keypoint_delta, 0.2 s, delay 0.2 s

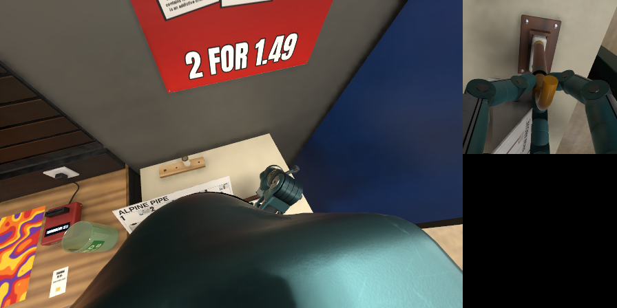R 143 653 203, -1 100 -2, -5 -2 -100, 9, tips 0 -13 151, 12 7 152, -10 6 151. Base. Camera 856, 0 87 50, 100 0 0

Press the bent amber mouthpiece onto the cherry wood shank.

R500516500500501515499500483t500528481i465482470m529484477 B500500500
